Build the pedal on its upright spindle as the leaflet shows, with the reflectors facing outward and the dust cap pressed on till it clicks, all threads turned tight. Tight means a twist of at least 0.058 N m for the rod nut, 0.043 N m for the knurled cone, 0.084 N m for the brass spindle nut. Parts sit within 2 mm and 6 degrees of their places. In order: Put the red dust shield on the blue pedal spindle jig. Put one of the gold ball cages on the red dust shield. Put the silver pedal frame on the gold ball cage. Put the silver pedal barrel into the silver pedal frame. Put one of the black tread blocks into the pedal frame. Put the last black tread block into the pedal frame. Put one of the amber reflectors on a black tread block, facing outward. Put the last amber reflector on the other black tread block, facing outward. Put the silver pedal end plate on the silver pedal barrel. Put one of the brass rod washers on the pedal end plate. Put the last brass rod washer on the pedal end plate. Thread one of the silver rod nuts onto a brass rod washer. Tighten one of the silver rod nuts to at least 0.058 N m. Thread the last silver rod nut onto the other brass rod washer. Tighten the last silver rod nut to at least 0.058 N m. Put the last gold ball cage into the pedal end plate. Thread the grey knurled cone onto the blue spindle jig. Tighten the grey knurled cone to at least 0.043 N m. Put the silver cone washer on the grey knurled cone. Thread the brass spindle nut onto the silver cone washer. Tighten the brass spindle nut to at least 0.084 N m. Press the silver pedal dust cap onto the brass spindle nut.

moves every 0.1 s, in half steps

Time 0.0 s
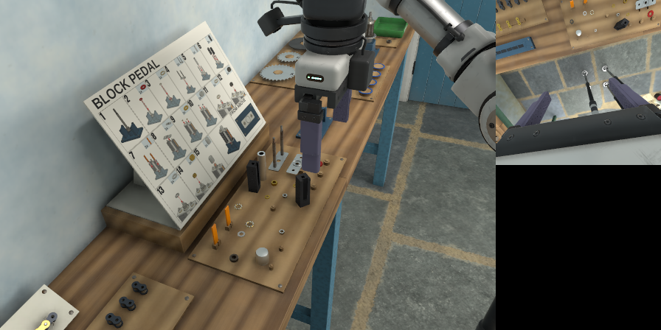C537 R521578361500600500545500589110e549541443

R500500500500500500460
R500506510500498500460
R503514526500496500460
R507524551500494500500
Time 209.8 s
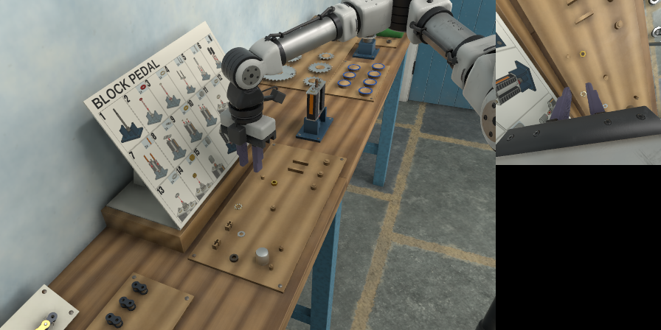C537 R491641428500600500580500440029e573568462

R458542439498468501500
R472542459498476501500
R485534478500484500500
R494518492
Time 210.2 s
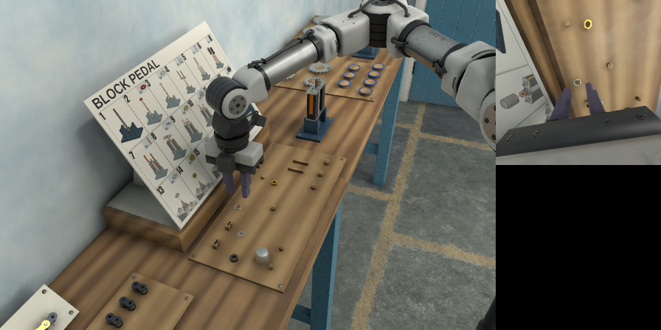C537 R485650419500600500590500457029e563574460

Re496496498
hold
hold
hold
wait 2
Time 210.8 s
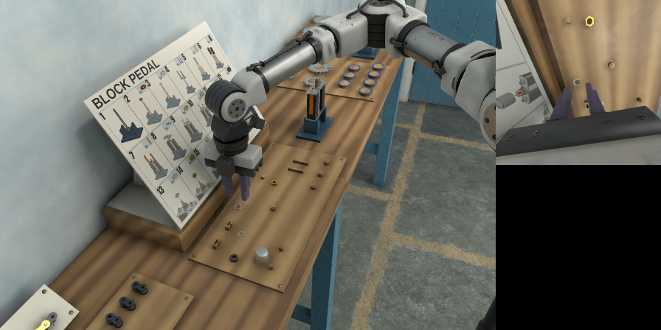C537 R484651418500600500590500457029e562574460

R498506501
R497514503501500502500
R498522501
R500526500
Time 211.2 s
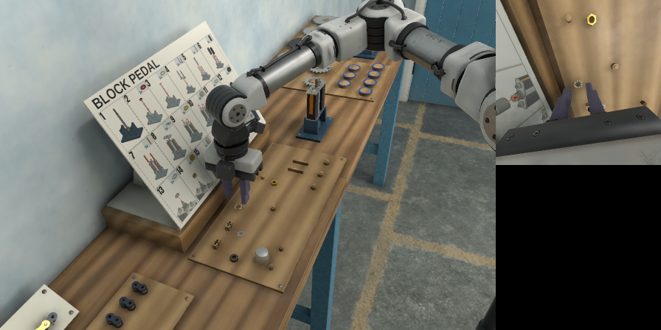C537 R484654419500600500590500457029e562576460

R500528500
R500526500
R500518500
R500512500
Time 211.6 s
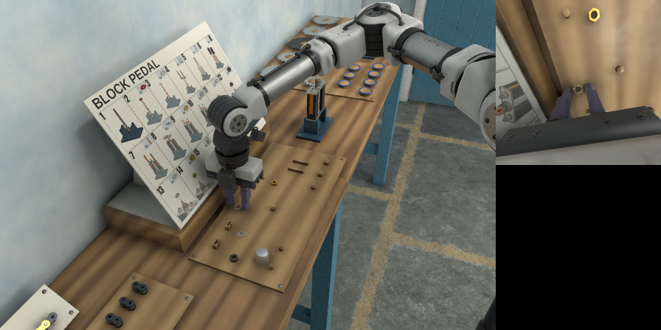C537 R484659419500600500590501457029e562579460

hold
R500502500
R500500500500500500497
hold
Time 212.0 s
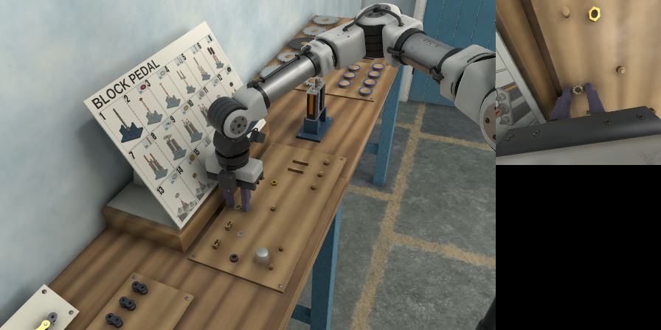C537 R484659419500600500590501457027e561579460

hold
R500500500500500500497
hold
R500500500500500500497
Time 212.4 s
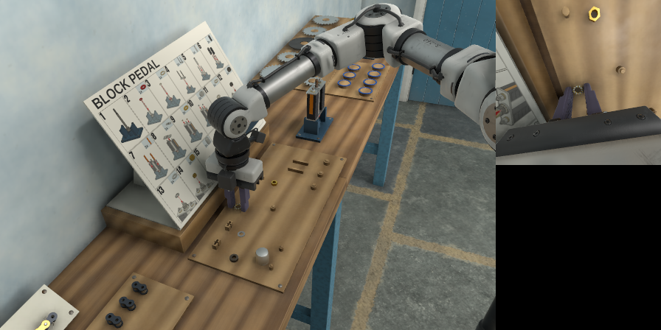C537 R484659419500600500590501457020e561579460

hold
R500500500500500500497
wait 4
R500484500
R504466505e506476501
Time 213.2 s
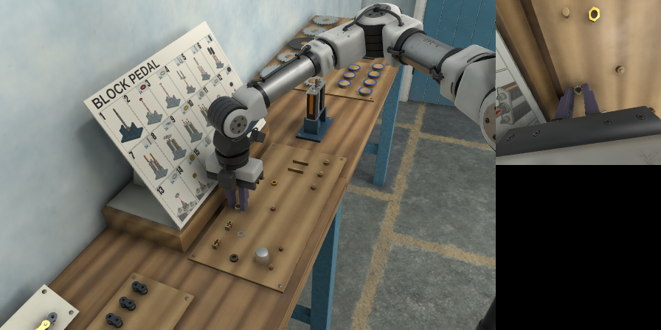C537 R484658419500600500590501457019e562579460

R517452525e530464509
R533448548
R544452567
R550460575
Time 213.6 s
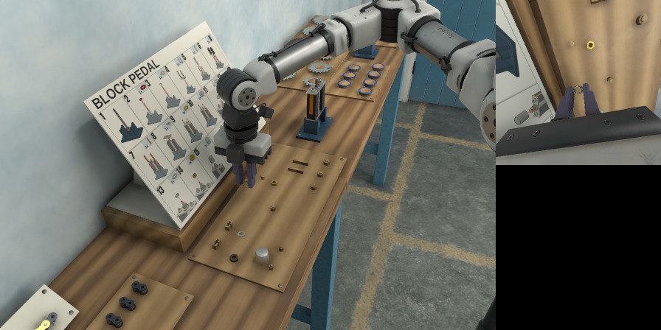C537 R490648428499600500590501457019e572572463

R553464578e577476513
R553464578e576474508
R554464580e573482505
R554466580e571486502
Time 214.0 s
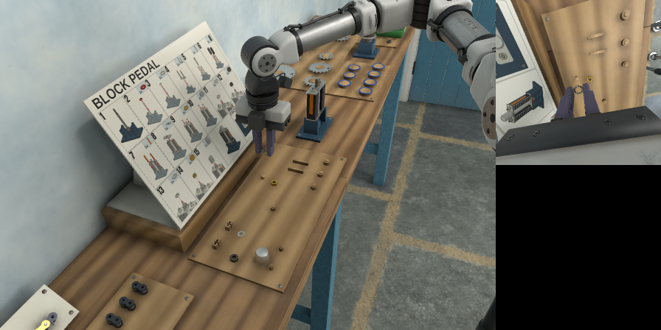C537 R502640445499600500590501457019e589568465

R554464580e567482497
R554464580e563486495
R553464578e559486494
R553466578e552486491
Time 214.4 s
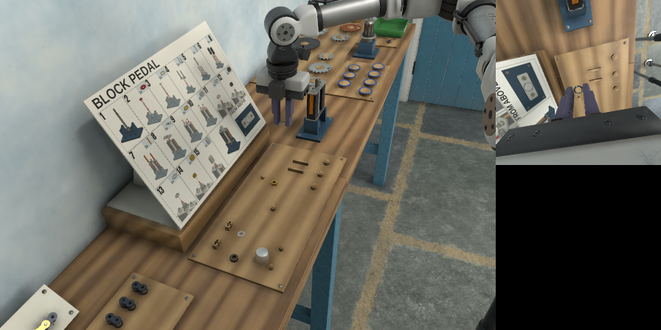C537 R514632463499600500590501457019e604564464

R553464578e547488491
R554464580e544490491
R554464580e538488490
R553464578e535490490
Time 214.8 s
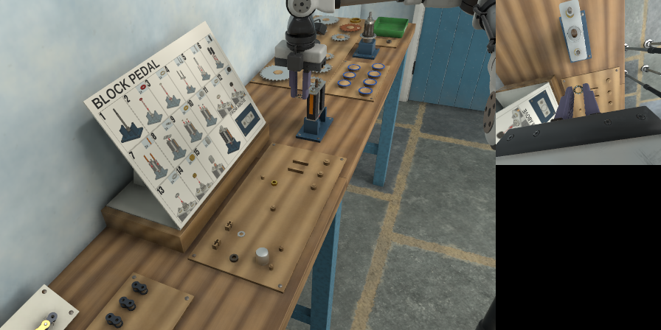C537 R525624480499600500590501457019e614562462

R550466575e527492492
R547472568499500498500e522494492
R536486551
R523500535
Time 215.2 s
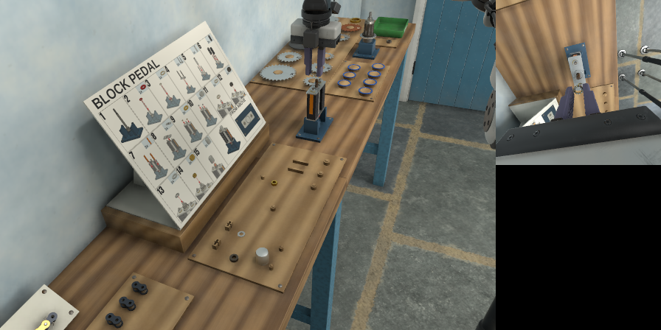C537 R535618494499600499590500457019e619561461

R511506517
hold
hold
hold
hold
